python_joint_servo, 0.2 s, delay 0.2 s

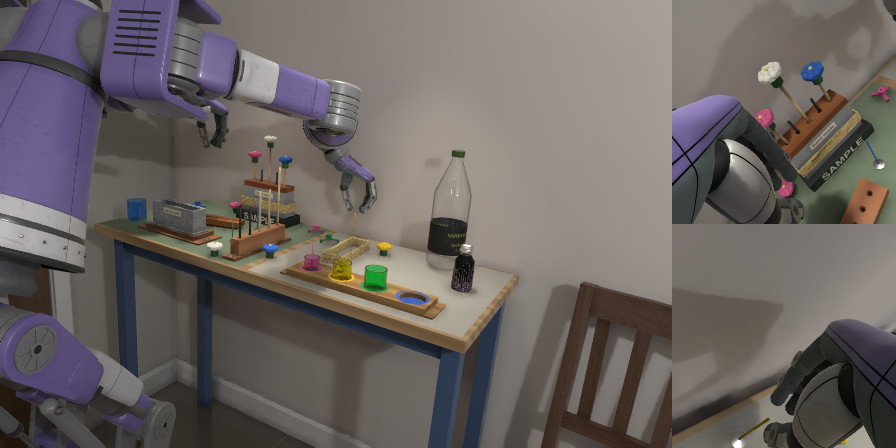R joints 102 44 -87 70 -135 86 -74, 616 -378 91, 0 0 -100, 30 -95 0, 16, tips 15 31 124, 21 62 125, 4 62 125, -12 63 122. L joints 86 20 -48 104 43 -90 28, 550 -1 224, 0 0 -100, -86 51 0, 16, tips 15 -31 124, 21 -62 126, 4 -63 125, -12 -63 122. Torso joints 392. Base. Camera -682 -662 418, 93 24 -27, 27 -96 7
right.servo_j([1.781, 0.762, -1.524, 1.230, -2.360, 1.493, -1.299])
right.gripper.move(0.016)
right.move_thumb(0.015, 0.031, 0.124)
right.move_index(0.021, 0.062, 0.125)
right.move_middle(0.004, 0.062, 0.125)
right.move_ring(-0.012, 0.063, 0.122)
left.servo_j([1.498, 0.346, -0.831, 1.818, 0.742, -1.577, 0.480])
left.gripper.move(0.016)
left.move_thumb(0.015, -0.031, 0.124)
left.move_index(0.021, -0.062, 0.126)
left.move_middle(0.004, -0.063, 0.125)
left.move_ring(-0.012, -0.063, 0.122)
torso.move(0.392)
base.move(0.000, 0.000, 0.000)

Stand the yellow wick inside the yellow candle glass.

right.servo_j([1.746, 0.740, -1.533, 1.185, -2.375, 1.447, -1.285])
